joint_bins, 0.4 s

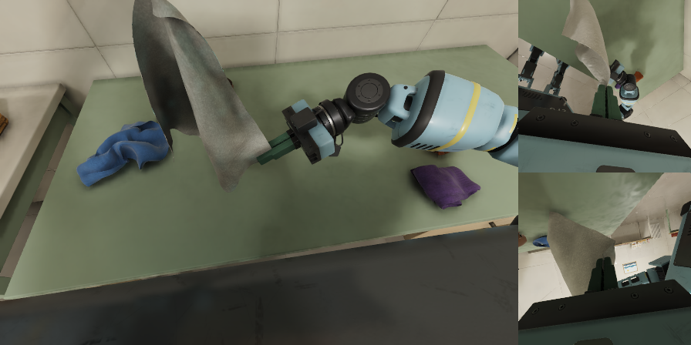R joints 97 50 -80 110 136 -47 109, 429 -51 947, -20 91 -37, -98 -22 0, 2. L joints 128 27 -55 93 112 -101 109, 460 63 1209, 0 -47 -88, 53 -75 40, 2. Torso joints 391. Base. Head -8 58. Camera 188 -10 1280, 52 -7 -85, -14 -99 0

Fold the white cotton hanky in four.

154 146 118 141 115 118 154 0 127 131 126 136 127 128 134 0 128 128 128 128 128 128
